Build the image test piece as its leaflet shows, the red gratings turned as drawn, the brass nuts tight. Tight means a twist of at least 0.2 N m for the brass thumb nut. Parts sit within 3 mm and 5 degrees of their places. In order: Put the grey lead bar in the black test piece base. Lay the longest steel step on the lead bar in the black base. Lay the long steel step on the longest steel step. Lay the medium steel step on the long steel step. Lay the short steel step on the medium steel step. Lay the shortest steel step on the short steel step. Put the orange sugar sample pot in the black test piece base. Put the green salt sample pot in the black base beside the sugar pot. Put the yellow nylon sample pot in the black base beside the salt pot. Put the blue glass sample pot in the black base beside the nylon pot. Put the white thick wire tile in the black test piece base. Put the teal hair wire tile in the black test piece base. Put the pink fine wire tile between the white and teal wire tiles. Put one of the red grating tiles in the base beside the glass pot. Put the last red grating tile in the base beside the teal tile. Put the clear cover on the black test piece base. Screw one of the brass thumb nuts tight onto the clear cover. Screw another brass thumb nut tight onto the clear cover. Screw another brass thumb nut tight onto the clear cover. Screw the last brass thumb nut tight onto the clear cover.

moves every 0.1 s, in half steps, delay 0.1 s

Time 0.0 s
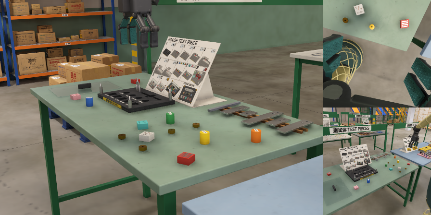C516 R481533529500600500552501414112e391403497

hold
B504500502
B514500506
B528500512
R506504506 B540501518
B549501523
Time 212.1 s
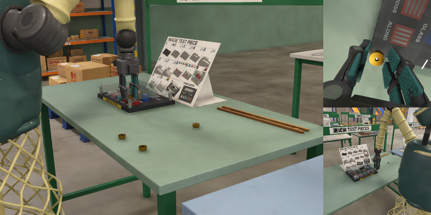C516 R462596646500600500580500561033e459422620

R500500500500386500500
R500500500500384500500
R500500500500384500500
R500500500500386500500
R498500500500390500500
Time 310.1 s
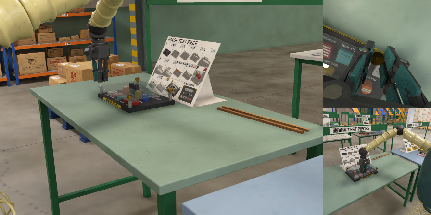C516 R426586693499600499430500572020e464481590

R478514574502462498500
R485520543502484500500
R495514516502496500500
hold
R500500498502500500500
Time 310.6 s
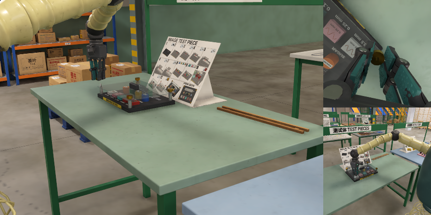C516 R421589710500600499412500547020e455492603

hold
R500500502
R507506510
R509514515
R507516511
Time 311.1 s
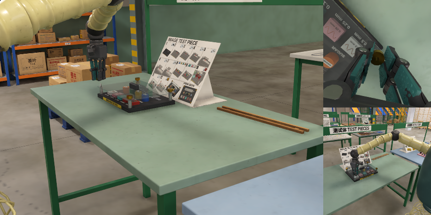C516 R422589711500600500412500547020e455493603

R502514504
R500510500
R498508498
R500506500
R500508500
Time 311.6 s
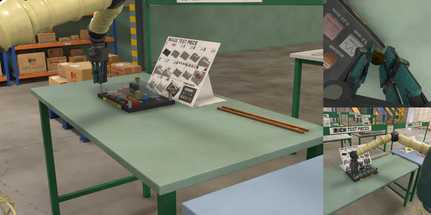C516 R423593712500600500412500547020e454495604

R500512500
R500512498
R500508498
hold
hold
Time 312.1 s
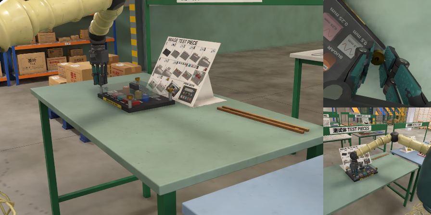C516 R423595712500600500412500547020e454496605

R498504500500544500500
R498502500500590500500
R498502500500606500500
R500502500500608500500
R500502500498606500500
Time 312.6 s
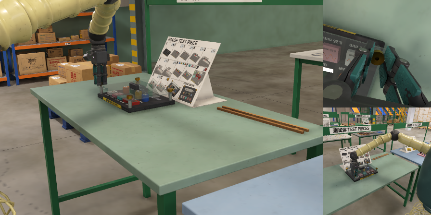C516 R423595712500600500457500591020e451491606

R500502500498606500500e473472510
R500502500500606500500
R500502500500606498500e471472510
R500502500498606500500
R500502500498610500500
